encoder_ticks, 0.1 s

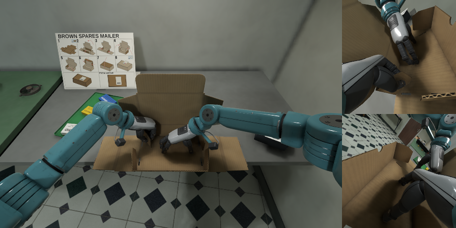R joints 77 20 -100 68 111 -40 -56, 507 -26 816, 1 2 -100, 5 100 2, 94, tips 15 -8 124, 21 102 126, 5 101 125. L joints 45 20 -40 79 55 -65 -30, 548 92 837, 3 -1 -100, -51 86 -2, 0, tips 15 -39 123, 21 -52 124, 5 -52 124. Torso joints 320. Base. Head 0 45. Camera 141 0 1379, 71 0 -70, 0 -100 0
2923,2278,916,2821,3312,1590,1413,94,15,-8,124,21,102,126,5,101,125,2565,2275,1590,2944,2675,1312,1710,0,15,-39,123,21,-52,124,5,-52,124,320,0,0,2048,2047,2556

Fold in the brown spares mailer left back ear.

2914,2267,913,2794,3314,1579,1401,96,15,-10,124,21,103,125,5,103,126,2554,2255,1583,2902,2649,1338,1727,0,16,-49,120,20,-46,122,4,-49,123,318,0,0,2048,2048,2556
